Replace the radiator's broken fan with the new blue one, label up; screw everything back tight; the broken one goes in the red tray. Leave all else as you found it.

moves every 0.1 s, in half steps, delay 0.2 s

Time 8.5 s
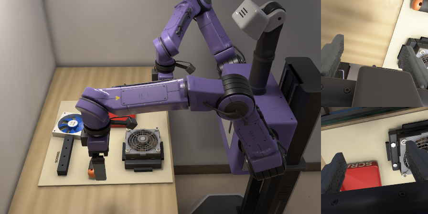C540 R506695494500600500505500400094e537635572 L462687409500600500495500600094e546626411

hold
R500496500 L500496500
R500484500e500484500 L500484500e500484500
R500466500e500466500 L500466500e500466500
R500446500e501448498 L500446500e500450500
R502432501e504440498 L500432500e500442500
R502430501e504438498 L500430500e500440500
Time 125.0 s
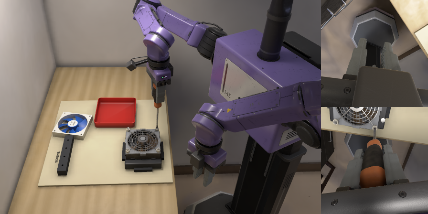C540 R500680477500600500452500588030e488636560 L532692401500600500432500573027e600594377

R500504500498334499500
R500504500498334499500
R500504500498336499500
R500504500498336499500e489544488
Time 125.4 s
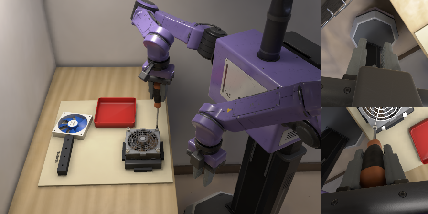C540 R500680477500600501402500522030e486641558 L532692401500600500432500573027e601594377

R500504500498336499500
R500504500500342497500
R500498500500382497500
R500492500498436499500
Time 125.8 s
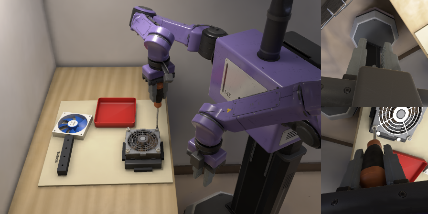C540 R500680477500600501420500441030e484647556 L532692401500600500432500573027e600594377

R503490500498516499500
R503490500498584499500
R503494500500630500500e508466509
R500496500500652500500
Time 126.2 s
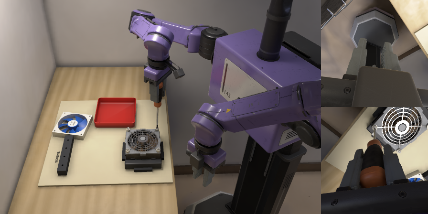C540 R500680477500600501441501419030e484649555 L532692401500600500432500573027e600594377

R500498500500660500500
R498500499500662500500
R500500500500662500500e512468510
R500500500500662500500
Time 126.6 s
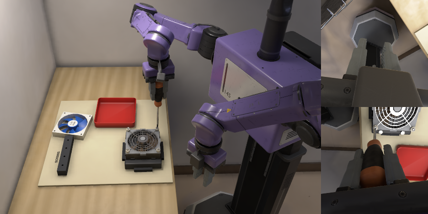C540 R500679477501600501401501483030e485644557 L532692401500600500432500573027e600594377

R500498500500662500500
R500498500500662500500
R500498500500662500500e514468509
R500498500500662500500
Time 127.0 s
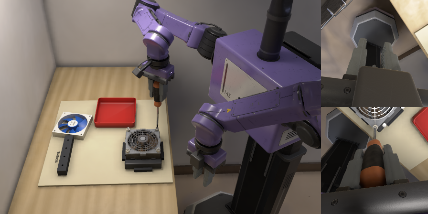C540 R500679477501600500423501564030e487639559 L532692401500600500432500573027e600594377

R500500500500662500500
R500500500500662500500e515468504
R500500500500662500500
R501498498500662500500
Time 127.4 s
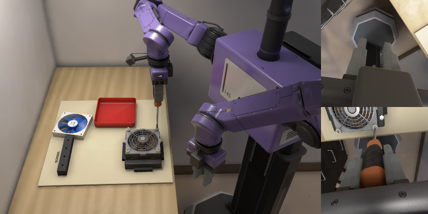C540 R500679477501600499497501600030e489634561 L532692401500600500432500573027e600594377

R500498500500662500500e516466500
R500498500501662498500
R500500500501664498500
R500500500500664500500e520464498
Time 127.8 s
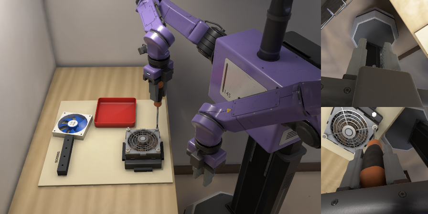C540 R500679477500600499574501568030e492628561 L532692401500600500432500573027e600594377

R500500500500664500500
R500500500500654500500
R500504500500614500500
R500512500500560500500
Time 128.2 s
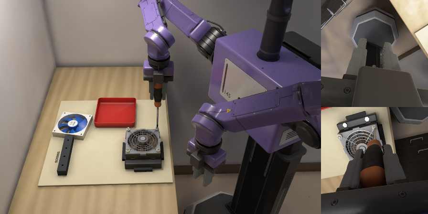C540 R500679477499600500599501488030e494623561 L532692401500600500432500573027e600594377

R500512500500482500500e490514499
R500510500500416500500e480532502
R502506501501368498500e476542503
R502504501500354497500
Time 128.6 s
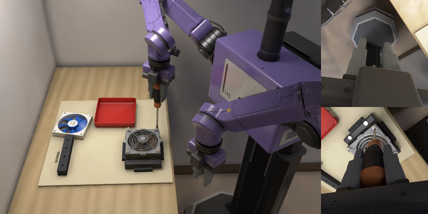C540 R500680477498600500591501460030e497619561 L532692401500600500432500573027e601594377

R502504501500386497500
R502504501500430497500
hold
R502504501500488500500
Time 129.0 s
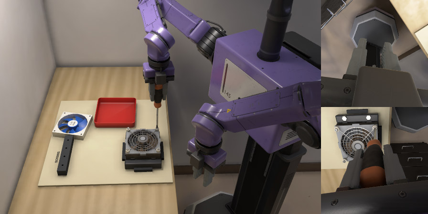C540 R500680477499600499597501525030e493625561 L532692401500600500432500573027e600594377

hold
hold
R500504500501450498500
R500504500501404498500e486526498
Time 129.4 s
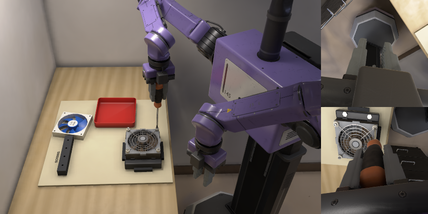C540 R500680477499600499595501533030e493625561 L532692401500600500432500573027e601594377

R500504500501362498500
R500504500500344500500
R502504501498338499500
R502504501498336499500e484540497
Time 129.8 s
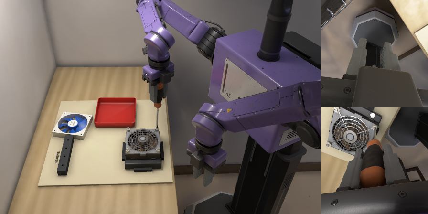C540 R500680477500600500571501571030e492628561 L532692401500600500432500573027e601594377

R502504501500334500500
R500504500500334500500
R500504500500334500500
R500504500498336499500e485540493
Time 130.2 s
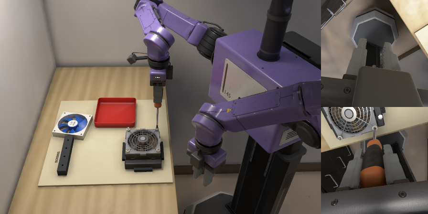C540 R500680477500600500493500600030e490633560 L532692401500600500432500573027e600594377

R500504500498336499500
R500504500498334499500
R500504500500334497500
R500504500498334499500e488542490
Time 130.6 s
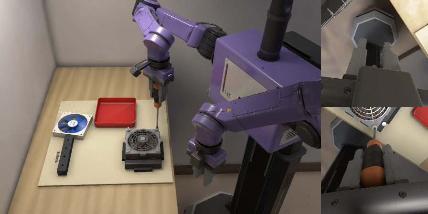C540 R500680477500600500420500560030e487638559 L532692401500600500432500573027e600594377

R500504500498336499500
R500504500498336499500
R500504500500336497500
R500504500498342499500e489550488
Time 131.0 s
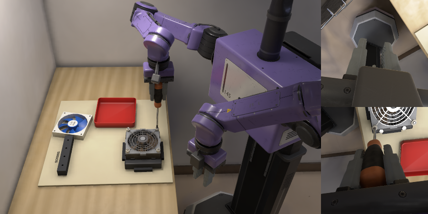C540 R500680477500600501402500479030e485643558 L532692401500600500432500573027e600594377

R500498500498382499500
R500492500498436499500
R500490500498518499500
R503490500498588499500
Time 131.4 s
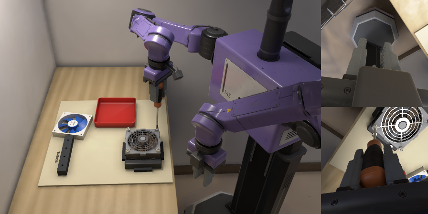C540 R500680477499600501443501418030e484648556 L532692401500600500432500573027e600594377

R503494500500638500500e509462511
R501498498500660500500
R500500500500666500500
R500500500500668500500e512464513
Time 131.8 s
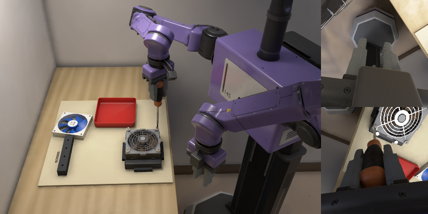C540 R500679477500600501415501447030e484646556 L532692401500600500432500573027e600594377

R500498500500670500500
R500498500500670500500
R500498500500670500500e514468509
R500498500500670500500
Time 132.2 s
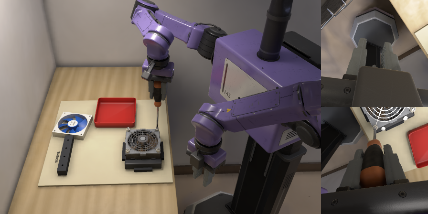C540 R500679477501600500405501532030e486640558 L532692401500600500432500573027e600594377

R500500500500670500500
R500500500500670500500
R500500500500670500500e515468507
R500500500500662500500
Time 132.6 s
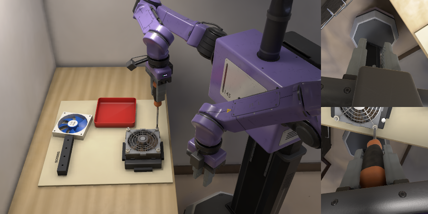C540 R500679477501600499466501594030e488635560 L532692401500600500432500573027e600594377

R500506500500620500500
R500512500500564500500
R500512500500482500500
R500508500500414500500e490522497
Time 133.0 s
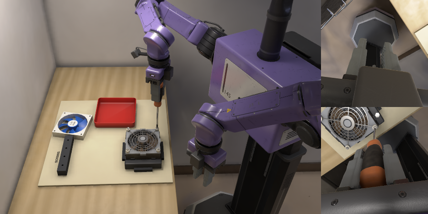C540 R500680477500600499543501590030e491631561 L532692401500600500432500573027e600594377

R500504500500366500500e485532493
R500504500500342500500
R500504500500334500500
R500504500500332500500
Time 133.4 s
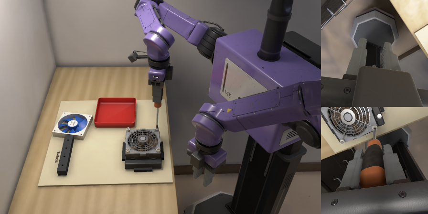C540 R500680477500600499506501600030e490632561 L532692401500600500432500573027e600594377

R500504500500332500500e485538493
R500504500500332500500
R500504500500332500500
R500504500500330497500
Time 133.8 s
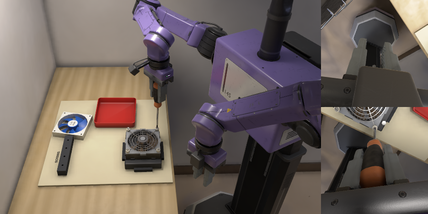C540 R500680477500600500428500569030e488636560 L533692401500600500432500573027e600594377

R500504500500330497500e486542491
R500504500500330497500
R500504500500332497500
R500504500498340499500
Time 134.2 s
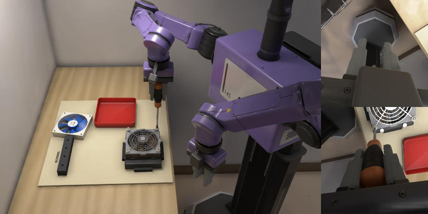C540 R500680477500600501401500488030e486641558 L532692401500600500432500573027e600594377

R500496500498380499500
R500488500498430499500e495518493
R500480500498490499500
R498472499501532498500
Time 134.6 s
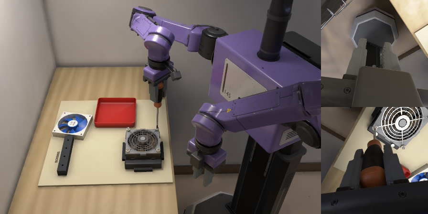C540 R500680477499600501437500422030e484647556 L532692401500600500432500573027e600594377

R492470491500560500500
R483470480500570500500
R463470461500574500500
R443470441500576500500
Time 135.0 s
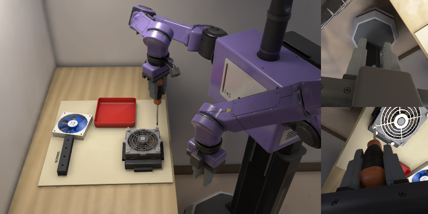C540 R500676477500600501428501431030e484645556 L532692401500600500432500573027e600594377

R424470420500576500500
R408470404499576502500e480468415
R396470391499574502500e482468401
R388470384499574502500e485470391
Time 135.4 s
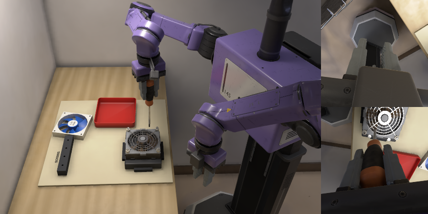C540 R491672468501600501406502465030e482640549 L532692401500600500432500573027e600594377

R385468382499574502500e493464381
R385464382499576502500e501464375
R391462387500576503500e511464373
R400462395500576503500
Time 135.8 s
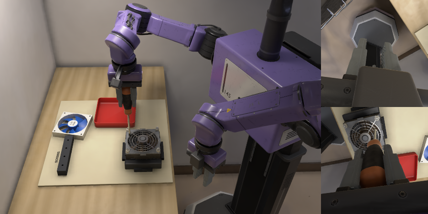C540 R475667451502600501400502504030e480634534 L532692401500600500432500573027e600594377

R416466410499576504500
R432472429499576504500
R452478451497574503500
R472486471499570502500
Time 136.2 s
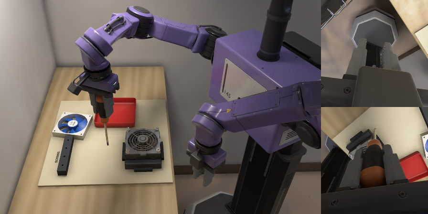C540 R460662435502600501410501543030e482629514 L532692400500600500432500573027e600594377

R486492486499552502500
hold
hold
R500500500500504500500
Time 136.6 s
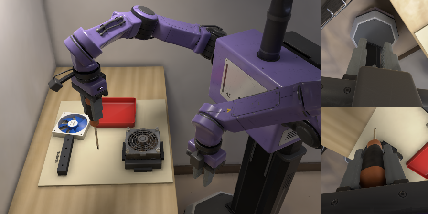C540 R455660430501600500430501571030e486625506 L532692401500600500432500573027e600594377

hold
hold
hold
B500500494
B500500483
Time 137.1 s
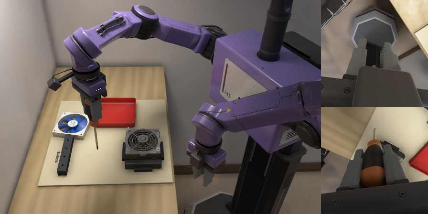C540 R455660430501600500432501574030e486624505 L532692401500600500432500573027e600594377

B500500468
R499498504 L497500503 B500500455
R498498506 B500500443
B500500433
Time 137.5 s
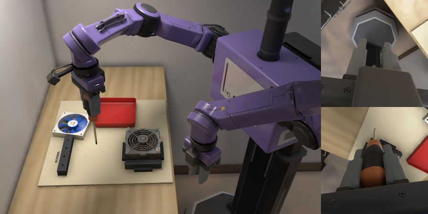C540 R452660438501600500436500577030e487624510 L528692404500600500436500577027e596594377

R499500504 B500500425
L500498503 B500500420
R500500503500502500500 B500500417
B500500416
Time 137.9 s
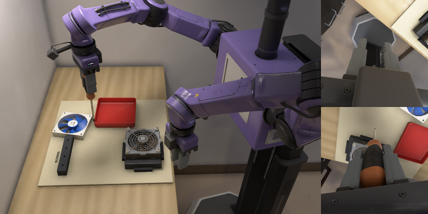C540 R447659465501600500452501588030e494624528 L515692418500600500452500587027e578594378

B500500416
B500500419
B500500425
B500500433
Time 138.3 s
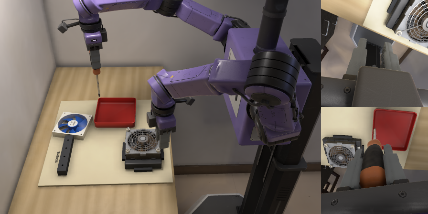C540 R447660500501600500474501597030e508624550 L503692438500600500473500596027e555594385

B500500443
R501498496 B500500454
L500500497 B500500467
B500500480
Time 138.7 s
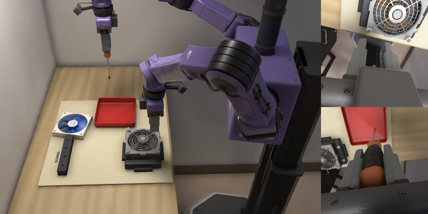C540 R453660526501600499492501600030e523624565 L497692455500600500490500600027e538594394

L501500496
R500498494500498500500 L501500496
hold
hold
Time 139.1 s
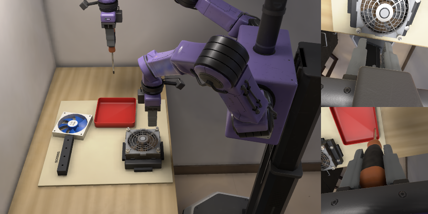C540 R456660533501600499497501600030e529624570 L496692460500600500495500600027e533594398

R500500500
hold
hold
hold
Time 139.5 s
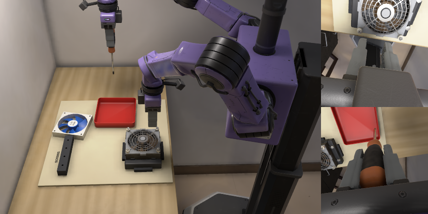C540 R456659532501600499496501600030e528624569 L496692459500600500495500600027e533594397

hold
R500506500e500508500 L500508500e500508500
R500522500e500524500 L500524500e500524500
R500542500e500542500 L500542500e499542502
R500558500e500554503 L500556500e499554502
R500560500e502558501 L500560500e500558500
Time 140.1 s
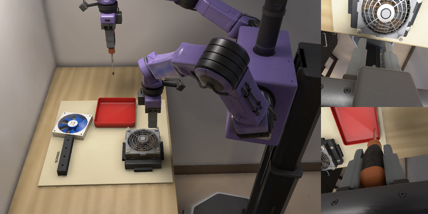C540 R456661532501600499496501600030e528625569 L496694459500600500495500600027e533594397

R500552500e501554498 L500552500e501556498
L500534500e503540497
hold
hold
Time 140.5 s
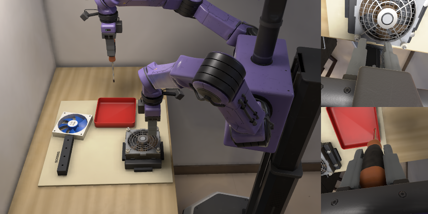C540 R456670532501600499496501600030e528634570 L496702459500600500495500600027e533603398

hold
hold
R500502500 L509496489e504506480
L518490476e509516455
